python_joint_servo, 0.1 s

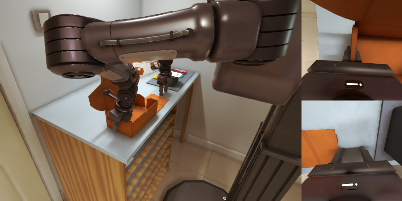R joints 86 55 -119 95 -59 -6 131, 444 -318 17, -1 -3 -100, -3 -100 3, 56. L joints 82 31 -117 101 -52 -30 152, 479 112 23, 33 -1 -94, -4 -100 -1, 9. Torso joints 760. Base. Camera 85 568 513, 39 -77 -51, -88 -47 4
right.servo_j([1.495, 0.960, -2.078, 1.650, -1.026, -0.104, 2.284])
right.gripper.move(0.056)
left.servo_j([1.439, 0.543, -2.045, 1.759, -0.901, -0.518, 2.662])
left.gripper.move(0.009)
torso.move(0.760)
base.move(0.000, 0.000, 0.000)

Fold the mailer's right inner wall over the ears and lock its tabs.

right.servo_j([1.490, 0.940, -2.093, 1.644, -1.005, -0.107, 2.299])
left.servo_j([1.435, 0.542, -2.049, 1.760, -0.891, -0.532, 2.661])
left.gripper.move(0.007)
torso.move(0.758)
